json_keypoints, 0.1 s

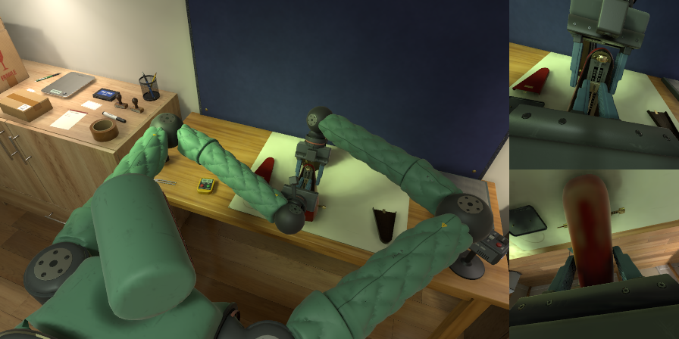R 713 -166 162, -42 -1 -91, 2 -100 0, 62. L 682 -166 174, 98 2 -21, 2 -100 -1, 15. Base. Camera -136 -300 999, 68 26 -69, 36 -93 0
{"right": {"points": [763.9, -165.3, 270.7, 712.2, -125.2, 162.1, 713.8, -207.2, 162.0]}, "left": {"points": [564.8, -168.4, 199.4, 682.4, -184.1, 173.8, 681.8, -148.7, 174.0]}, "base": [0.0, 0.0, 0.000]}

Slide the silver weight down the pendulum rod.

{"right": {"points": [764.4, -165.6, 267.9, 713.2, -130.2, 159.1, 714.5, -202.4, 159.0]}, "left": {"points": [562.4, -168.3, 180.9, 679.9, -183.0, 155.3, 679.4, -149.8, 155.5]}, "base": [0.0, -0.1, 0.000]}
